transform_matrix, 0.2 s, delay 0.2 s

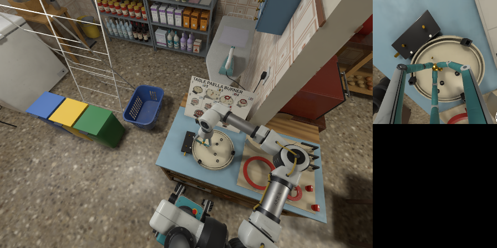R 467 99 890, -1 0 -100, 57 -82 0, 10, tips 0 -11 198, 10 6 199, -11 6 199. Base. Camera 109 27 1797, 42 23 -88, 47 -88 0
matrix: 0.822 0.570 -0.005 0.467 0.570 -0.822 0.000 0.099 -0.004 -0.003 -1.000 0.890; gripper: 0.010; thumb: 0.000 -0.011 0.198; index: 0.010 0.006 0.199; middle: -0.011 0.006 0.199
base: 0.000 0.000 0.000

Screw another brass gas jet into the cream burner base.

matrix: 0.638 0.770 0.000 0.463 0.770 -0.638 0.003 0.114 0.002 -0.002 -1.000 0.869; gripper: 0.014; thumb: 0.000 0.007 0.192; index: -0.016 -0.006 0.187; middle: 0.015 -0.009 0.186
